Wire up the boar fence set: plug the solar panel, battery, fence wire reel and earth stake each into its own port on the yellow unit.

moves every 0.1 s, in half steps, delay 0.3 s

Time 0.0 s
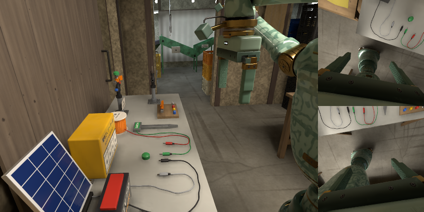C522 R579525443500600500492500600110e611497502 L546542357500600500491500600110e585496298

hold
B501497500
B503490500
R500500502 L500500502 B507480500
B510469500
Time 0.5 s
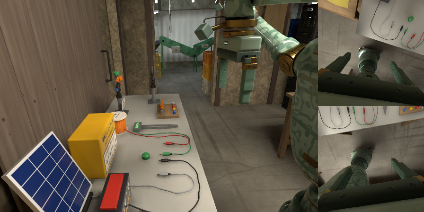C522 R579525443500600500492500600110e611497502 L546542357500600500491500600110e585496298

B513460500
B515452501
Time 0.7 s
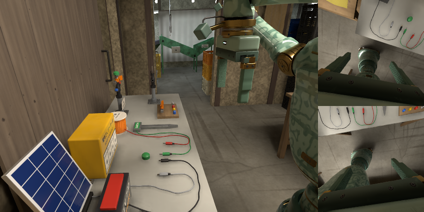C522 R579524445500600501492499600110e611497504 L545542359500600500491500600110e585496299

B518445501
B520440501
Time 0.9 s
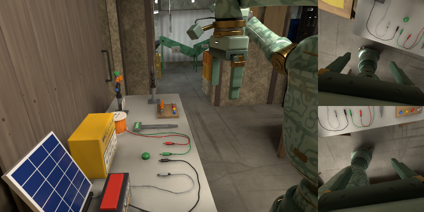C522 R575524453500600500492500600110e608497509 L542542367500600500491500600110e582496305

B520438500
B520436500
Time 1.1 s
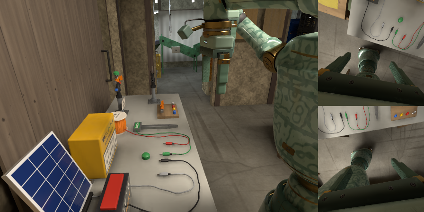C522 R571524463500600500492500600110e604497519 L538542377500600500491500600110e578496315

B521436501
B521438501
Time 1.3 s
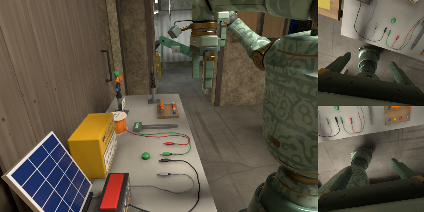C522 R565525476500600500492500600110e598497532 L532542390500600500491500600110e573496327

B519441500
B517446500
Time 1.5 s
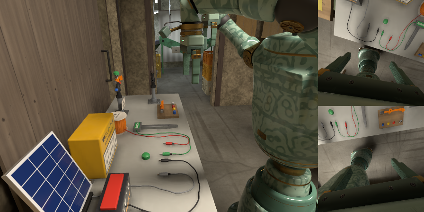C522 R560524490500600500492500600110e593497545 L526542404500600500491500600110e567496341

B515453501
B512462501
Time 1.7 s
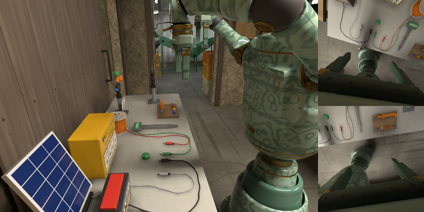C522 R554525503500600500491500600110e587497558 L521542417500600500491500600110e562496354

B509471500
B507481500
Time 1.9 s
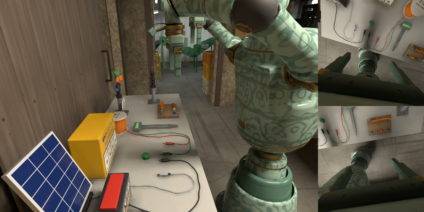C522 R549525514500600500491500600110e582497570 L516542428500600500491500600110e557496365

B503491500
hold
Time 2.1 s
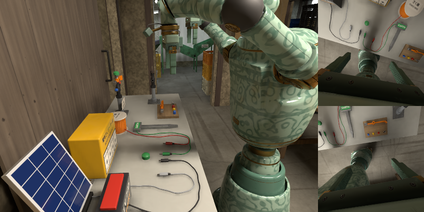C522 R546525521500600500491500600110e578497578 L513542435500600500491500600110e554496374

hold
hold
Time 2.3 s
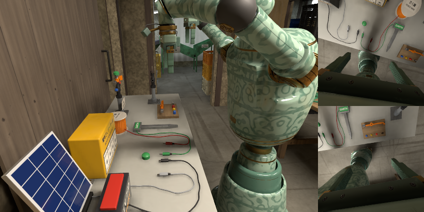C522 R544525525500600500491500600110e577497582 L511542439500600500491500600110e552496378

hold
L498516490500500504460
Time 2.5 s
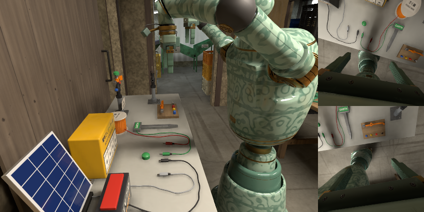C522 R545525524500600500491500600110e576497583 L512542438500600500491500600110e551496379

L499536474500500510460
L496560456499502514460
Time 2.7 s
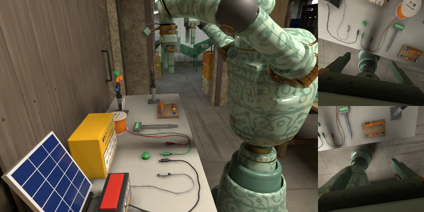C522 R545524524500600500491500600110e576497583 L512542438500600500491500600110e551496378

L494576446499502518460
L494584442499502520464
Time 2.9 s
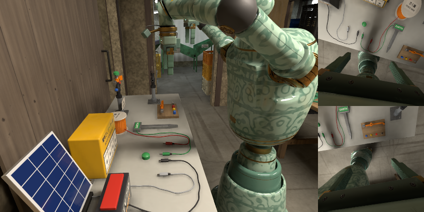C522 R545525525500600500491500600110e576497583 L511545437498600500491500600096e551497377

L494588440499500522500
L493588438499500522500
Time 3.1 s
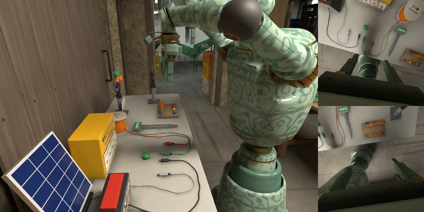C522 R545524524500600500491500600110e576497583 L511552432492600499491500600056e552500372

L493588438497502520500
L493588438497502520500
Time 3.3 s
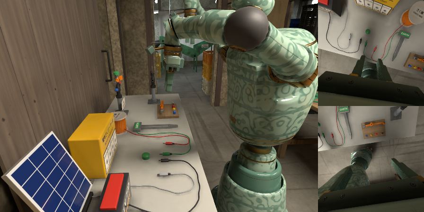C522 R545525524500600500491500600110e576497583 L510562425485599499492500600034e552506364

L491588438499502522500
L491586438499500522500
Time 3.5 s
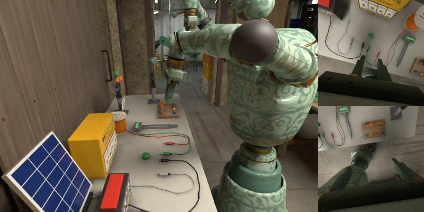C522 R545525524500600500491500600110e576497583 L509571419477597499492499600034e554513357

L493586438499500522500
L493588438497502522500
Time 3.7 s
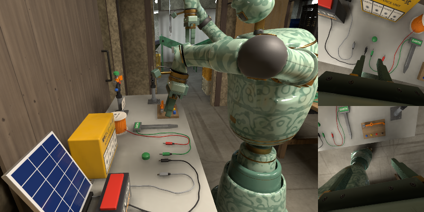C522 R545525524500600500491500600110e576497583 L509581412470595498493500600034e557520350

L494586440497502522500
L494582442499500522500
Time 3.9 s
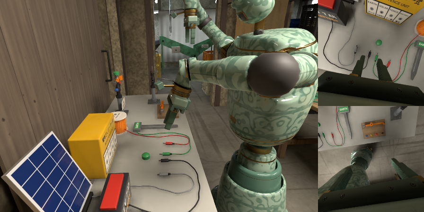C522 R545524524500600500491500600110e576497583 L508591405462592498493500600034e561527345

L494574446499500520500
L494554460499502516500
